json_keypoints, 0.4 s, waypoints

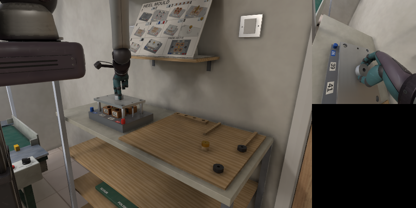R 427 329 129, 4 0 -100, 33 94 1, 34, tips 15 23 124, 24 71 125, 7 72 126, -10 43 56, -22 42 51. Base. Camera -9 -557 380, 58 76 -29, 80 -60 -1
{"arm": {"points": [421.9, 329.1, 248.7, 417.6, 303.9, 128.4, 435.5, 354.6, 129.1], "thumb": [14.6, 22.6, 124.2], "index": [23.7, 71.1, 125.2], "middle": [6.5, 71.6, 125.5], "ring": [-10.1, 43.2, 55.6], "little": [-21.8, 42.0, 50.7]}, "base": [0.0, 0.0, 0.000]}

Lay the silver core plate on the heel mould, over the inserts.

{"arm": {"points": [421.0, 328.9, 244.1, 419.2, 310.6, 123.9, 432.0, 346.9, 124.4], "thumb": [18.8, 59.1, 110.1], "index": [21.0, 51.6, 119.4], "middle": [5.6, 53.8, 118.6], "ring": [-10.4, 42.6, 55.8], "little": [-21.1, 41.2, 51.3]}, "base": [-0.1, -0.2, 0.000]}
